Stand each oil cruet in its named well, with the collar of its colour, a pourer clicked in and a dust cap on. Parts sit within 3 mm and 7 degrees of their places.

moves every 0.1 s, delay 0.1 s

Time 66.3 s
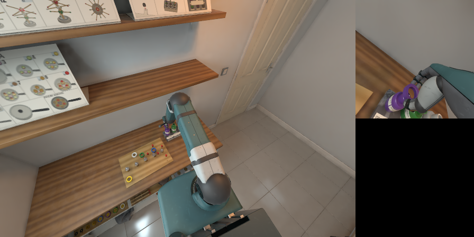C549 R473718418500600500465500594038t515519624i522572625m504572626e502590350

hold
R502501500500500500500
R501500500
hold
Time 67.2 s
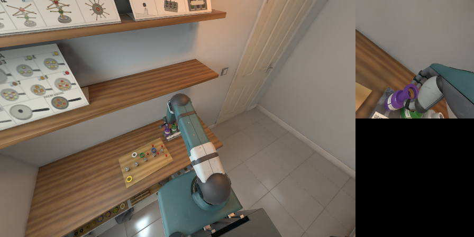C549 R474721419500600500466500594038t515519624i522572625m504572626e502592351

R500510500
R500512500
R500514500
R500514500
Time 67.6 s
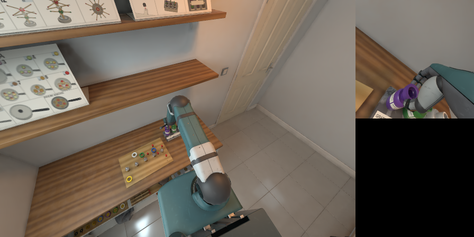C549 R474725418500600500466500594038t515519624i522572625m504572626e502595352

R500513500
R500509500
R500506500
hold
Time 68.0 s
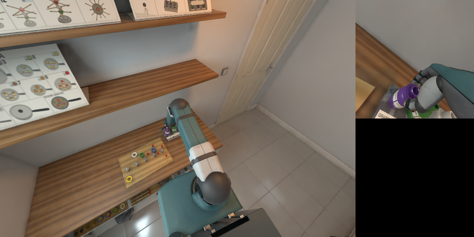C549 R474730418500600500466500594038t515519624i522572625m504572626e502600353

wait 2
Rt501510499i499494499m501496499
Rt500503500i500498500m500499500
R500499500t500499500i500501500m500501500
Rt500497500i500503500m500503500
R500500500t500495500i500505500m500505500
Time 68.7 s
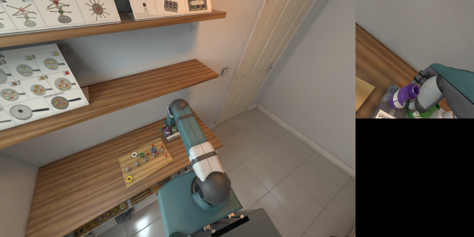C549 R474731418500600500466500594040t515518625i522573626m504573626e502601353

Rt500493500i500508500m500509500
Rt500497500i500506500m500506500
Ri500503500
R500498500t500499500i500503500m500502500
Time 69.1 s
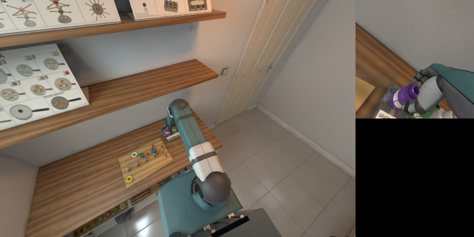C549 R474731418500600500466500594053t515512624i522580626m504581626e502601353

R500492500
R500485499
R496477496500499500500
R490474493500498500500
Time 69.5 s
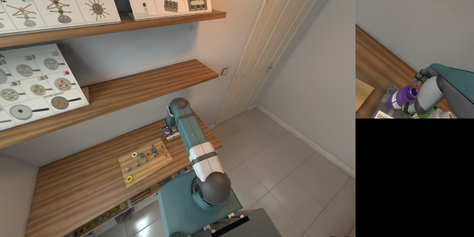C549 R474728418500600500466500594056t515511624i522583626m504582626e502598352

R478484484500495500500
R467497475500492500500
R460507470500491500500
R458513469500491500500
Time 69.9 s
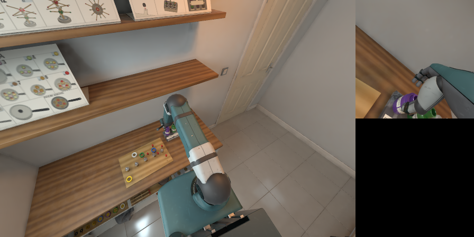C549 R465721412500600500459500591057t515511624i522583626m504582626e497591349

R457516468500490500500
R457516467500490500500
R457516468500490500500
R457516468500490500500
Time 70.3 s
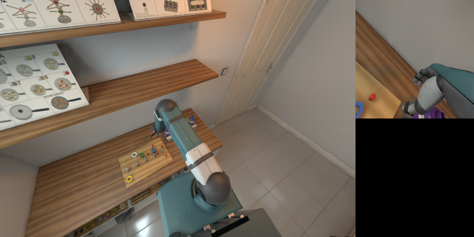C549 R448727399500600501446500584057t515511624i522583626m504582626e486595344

R457516468500490500500
R457516467500491501500
R457516467500491501500
R457516468500490500500
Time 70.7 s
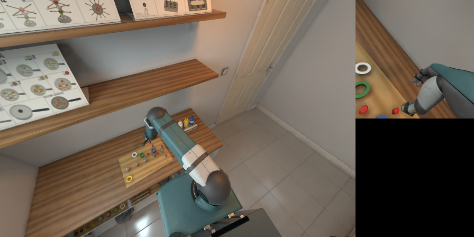C549 R430734385500600500435500576057t515511624i522583626m504582626e476601338

R457516467500490500500
R457516467500491500500
R460518469500492501500
R464519472500492501500
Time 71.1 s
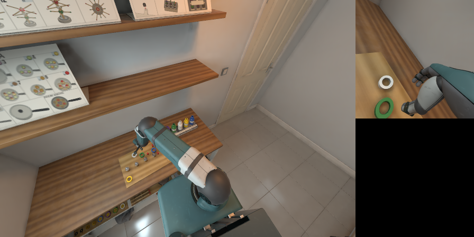C549 R412741372500600500424500565057t515511624i522583626m504582626e466610330

R475517481500494500500
R487514490
R495508495
R499503498
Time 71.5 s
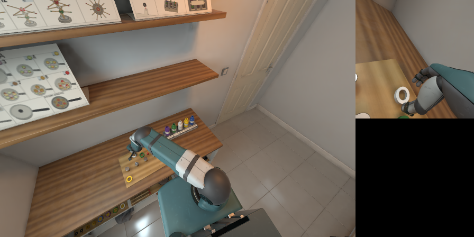C549 R401748364500600500419500559057t515511624i522583626m504582626e462619324

hold
hold
hold
R500504500
R499510499
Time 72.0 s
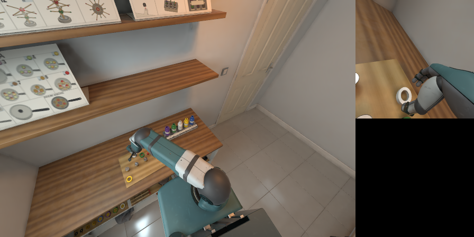C549 R401749363500600500419500559057t515511624i522583626m504582626e462620324

R499516499
R500518499
R500515499
R500509499
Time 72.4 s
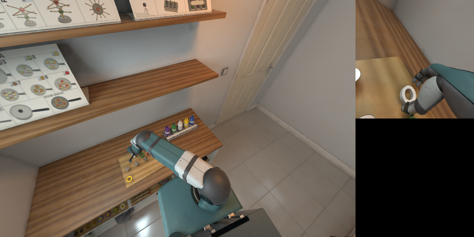C549 R400755363500600500419500559057t515511624i522583626m504582626e462626324

R500504500
hold
hold
hold
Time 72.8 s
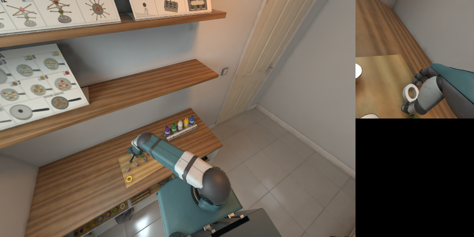C549 R400758363500600500419500559057t515511624i522583626m504582626e462629323

Rt500512500i500488500m501487500
hold
Rt500512500i500488500m500488499
Rt500498500i500497500m500499499
Rt501505499i499497499m500497499
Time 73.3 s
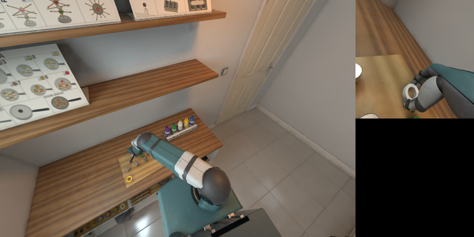C549 R400757363500600500419500559040t515518625i522573626m504573626e462629323

Rt501511497i499495498m500496498
Rt501516497i499493498m500495498
Ri500492498
Rm500494499
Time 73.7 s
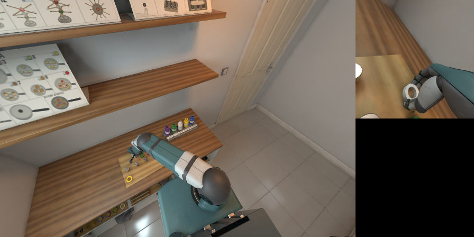C549 R400757363500600500419500559038t515519624i521573625m504572625e462629323

Ri500491499
hold
hold
hold
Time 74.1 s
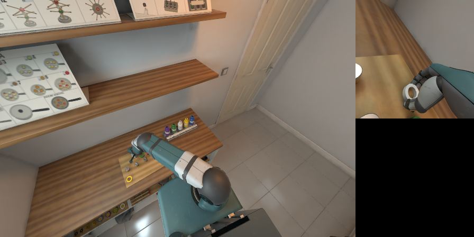C549 R400757363500600500419500559038t515519624i521572626m504572626e462629323

R501492500
R503483501501500500500
R514475506501502500500
R528472511500505500500
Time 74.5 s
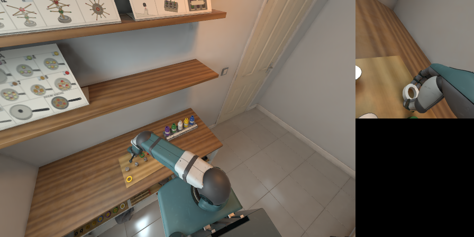C549 R401754363500600500419500559038t515519624i521572626m504572626e462625324

R539474516500507500500
R546480519500508500500
R549485520500509499500
R550487521499509499500
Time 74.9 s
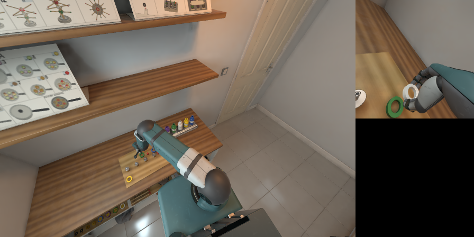C549 R416744369499600501425499566038t515519624i521572626m504572626e466610330

R551487521499510499500
R552487521500510500500
R551488521500510500500
R551488521500511499500t499514497
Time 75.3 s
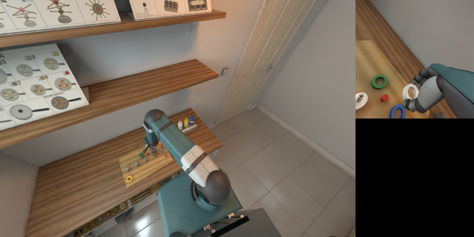C549 R437738377499600501435499576038t515519624i521572626m504572626e476601338

R551488522500511499500
R551488522500511500500
R552487521500512500500
R552487521500512499500
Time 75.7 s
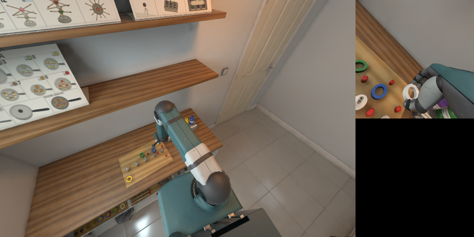C549 R458733386499600501448499586038t514519624i521572626m504572626e487595345

R552488522500511499500
R551488523500511499500
R549487526500511500500
R546487530500511500500
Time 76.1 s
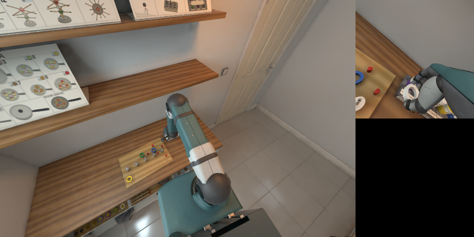C549 R479727395500600501463499593038t513519624i521572626m504572626e501589350

R541487537500510500500t502514498m501495498
R536487543500509500500
R529489547500507500500
R523490549500506500500
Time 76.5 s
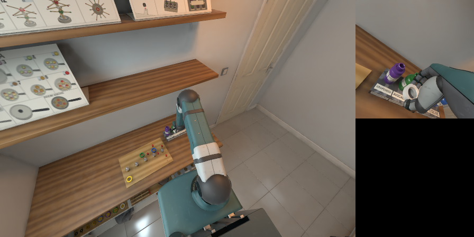C549 R496722410500600500478499598038t514519624i521572626m504572626e513587352

R518492549500505500500
R516494546500504500500
R511500532
R507504517501501500500
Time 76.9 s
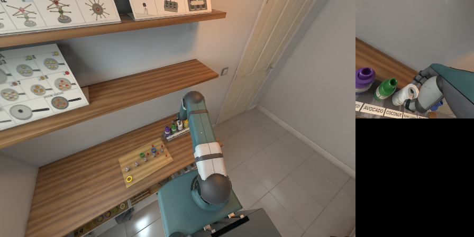C549 R504719430500600500486500599038t514519624i521572626m504572625e519592355

R503504507
R501502503
R501501502
hold
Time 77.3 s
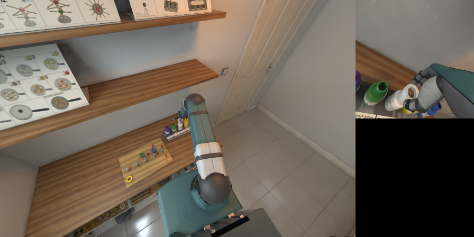C549 R505720435500600500487500599038t514519624i521572626m504572625e520596356

hold
hold
hold
R500502500500500500500
R500505500
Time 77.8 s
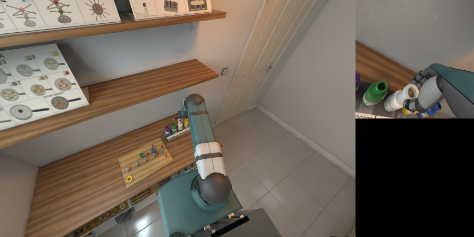C549 R506720436500600500487500599038t514519624i521572626m504572625e520596356

R500508499
R500510499
R500512500
R500514500
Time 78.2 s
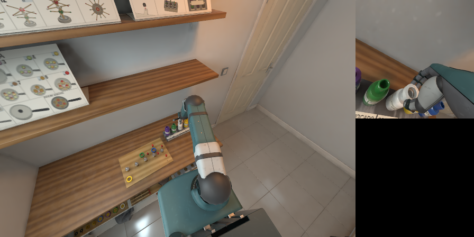C549 R506724435500600500487500599038t514519624i521572626m504572625e520599357

R500514500
R500513500
R500510500
R500506500
